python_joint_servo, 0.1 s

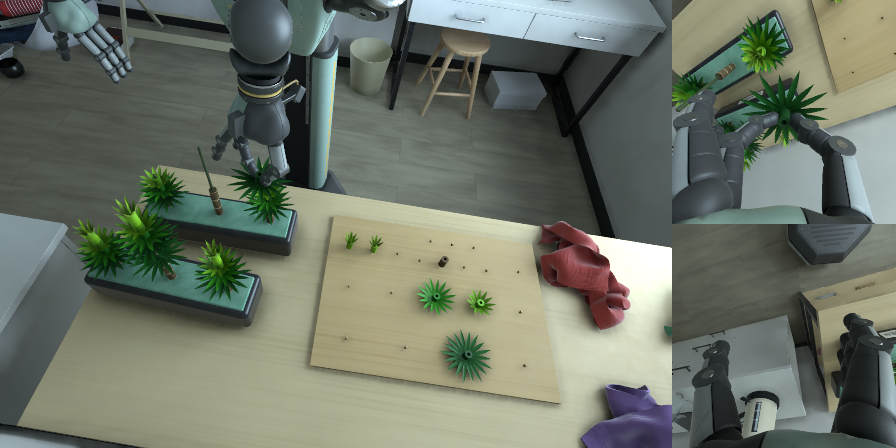R joints 154 62 -133 135 -84 30 64, 371 -319 251, 0 0 -100, 0 100 0, 126, tips 0 -75 145, 23 74 147, 0 74 147, -23 74 147. L joints 137 30 -123 94 -74 33 38, 579 196 320, 14 -4 -99, 37 93 1, 10, tips 0 15 145, 23 -82 144, 0 -13 146, -23 -82 144. Torso joints 693. Base. Camera 941 411 805, -54 -11 -84, -31 95 8
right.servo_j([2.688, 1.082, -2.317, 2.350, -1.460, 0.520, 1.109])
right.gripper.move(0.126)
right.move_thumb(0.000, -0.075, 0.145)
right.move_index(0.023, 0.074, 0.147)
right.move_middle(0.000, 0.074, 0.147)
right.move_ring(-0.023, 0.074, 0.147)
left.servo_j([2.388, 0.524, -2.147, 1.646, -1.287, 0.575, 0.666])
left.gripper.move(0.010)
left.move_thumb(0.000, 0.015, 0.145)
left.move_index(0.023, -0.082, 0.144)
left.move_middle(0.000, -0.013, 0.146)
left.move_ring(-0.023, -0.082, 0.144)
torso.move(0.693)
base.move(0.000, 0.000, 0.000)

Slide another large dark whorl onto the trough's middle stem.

left.servo_j([2.406, 0.427, -2.103, 1.677, -1.242, 0.616, 0.785])
left.gripper.move(0.000)
left.move_thumb(0.000, 0.006, 0.141)
left.move_index(0.023, -0.081, 0.144)
left.move_middle(0.000, 0.000, 0.141)
left.move_ring(-0.023, -0.081, 0.144)
base.move(0.000, 0.000, -0.001)
